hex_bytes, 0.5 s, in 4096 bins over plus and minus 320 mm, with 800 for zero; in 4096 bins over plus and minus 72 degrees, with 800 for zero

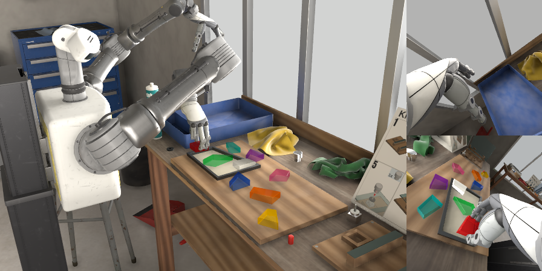R -34 618 1379, -1 100 1, 34 1 -94, 41, tips 14 21 134, 26 78 135, 7 78 135, -11 47 60. L 8 357 1745, 0 100 0, -90 0 -44, 104, tips 9 10 133, 25 -112 135, 6 -113 135, -11 -113 131. Camera 688, -2 39 92, 100 4 0

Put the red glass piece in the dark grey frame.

8077FE828800800800BEA8008008068008008008008008008008008008017FF800800800800000800800800800800800800800800800800800
